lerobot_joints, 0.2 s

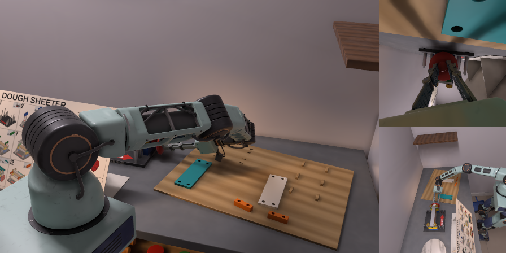R joints 26 95 43 42 20 79 37, 638 139 863, -10 94 -32, -91 -22 -35, 26. Torso joints 408. Base. Camera -392 -474 1509, 80 41 -44, 47 -88 2
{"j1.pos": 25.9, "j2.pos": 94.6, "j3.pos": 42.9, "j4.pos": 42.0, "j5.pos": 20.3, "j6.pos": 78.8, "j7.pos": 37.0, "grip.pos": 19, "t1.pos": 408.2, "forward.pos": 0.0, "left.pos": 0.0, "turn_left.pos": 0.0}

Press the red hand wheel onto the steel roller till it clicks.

{"j1.pos": 25.7, "j2.pos": 94.0, "j3.pos": 43.0, "j4.pos": 44.1, "j5.pos": 20.6, "j6.pos": 77.1, "j7.pos": 36.8, "grip.pos": 0, "t1.pos": 408.2, "forward.pos": 0.0, "left.pos": 0.0, "turn_left.pos": 0.0}
